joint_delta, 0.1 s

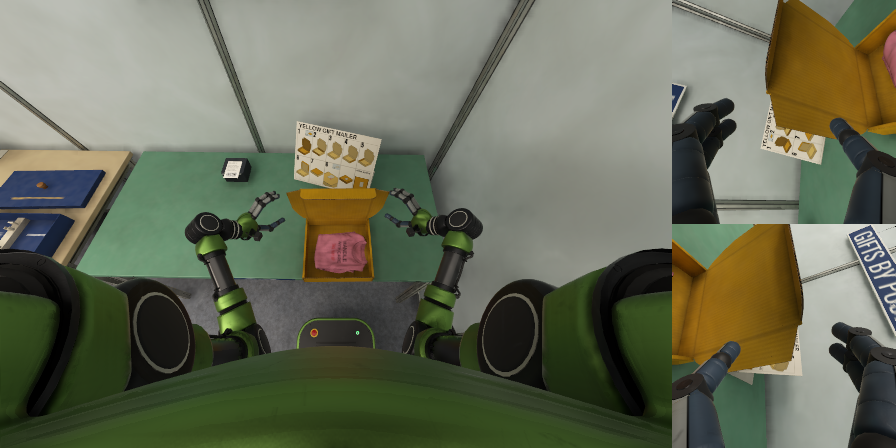R joints 24 -5 112 43 -98 -55, 522 -198 330, 67 73 -16, 27 -4 96, 94, tips 0 -55 147, 12 56 148, -12 55 147. L joints 27 -7 113 43 -100 -57, 507 203 330, 66 -74 -16, -27 -4 -96, 98, tips 0 57 146, 12 -58 147, -12 -58 147. Torso joints 806. Base. Head 0 62. Camera 96 0 993, 47 0 -88, 0 -100 0

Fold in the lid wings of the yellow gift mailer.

R514551399564476547498t500499499i500500499m500500499 L517537417558471547493t500499499i500503499m500503499 B500500500
